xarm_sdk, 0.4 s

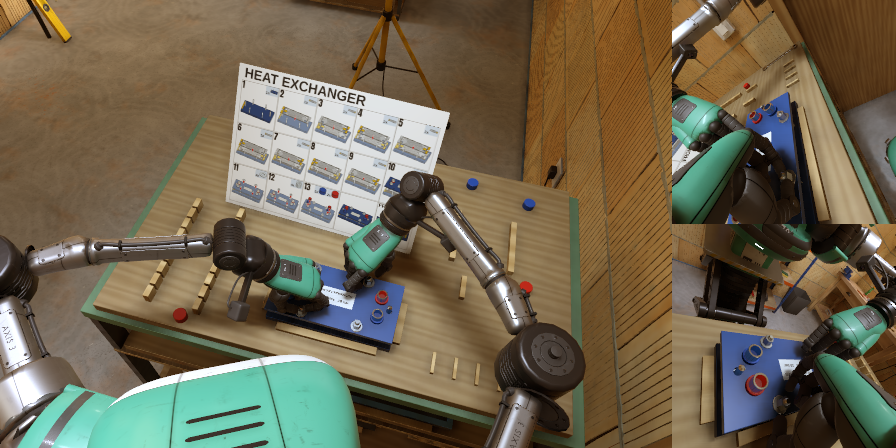R 497 -52 70, -1 1 -100, -77 64 1, 18, tips 17 24 106, 17 70 108, 7 43 74, -10 40 66, -21 39 59. L 407 53 69, 1 0 -100, -29 96 -1, 2, tips 21 -36 107, 18 -59 109, 7 -45 63, -10 -44 55, -23 -42 51. Base. Camera 14 -89 907, 58 13 -81, 26 -96 4
right.set_servo_cartesian([497.4, -51.6, 69.7, 179.3, 0.0, -129.5])
right.set_gripper_position(159)
right.move_thumb(16.7, 23.8, 106.5)
right.move_index(17.1, 70.3, 108.2)
right.move_middle(6.6, 43.2, 73.8)
right.move_ring(-10.0, 40.2, 65.9)
right.move_little(-21.2, 38.9, 59.5)
left.set_servo_cartesian([407.5, 52.7, 68.6, -179.7, 0.3, -163.4])
left.set_gripper_position(15)
left.move_thumb(20.8, -35.5, 106.5)
left.move_index(18.0, -59.0, 108.8)
left.move_middle(6.7, -45.4, 62.5)
left.move_ring(-10.2, -43.6, 55.3)
left.move_little(-22.5, -42.3, 50.8)
base.move(0.0, 0.0, 0.0)

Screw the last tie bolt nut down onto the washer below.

right.set_servo_cartesian([497.0, -52.2, 86.4, 179.3, -0.1, -129.5])
right.move_thumb(16.1, 24.0, 106.7)
right.move_middle(6.6, 43.5, 73.1)
right.move_ring(-10.0, 40.1, 66.0)
right.move_little(-20.9, 38.9, 59.4)
left.set_servo_cartesian([407.7, 52.8, 69.3, -179.7, 0.3, -163.5])
left.set_gripper_position(36)
left.move_thumb(20.8, -33.4, 106.6)
left.move_index(18.0, -61.1, 108.9)
left.move_middle(6.7, -45.4, 61.8)
left.move_ring(-10.3, -43.7, 55.1)
left.move_little(-22.2, -42.2, 51.0)
base.move(0.1, 0.2, 0.0)
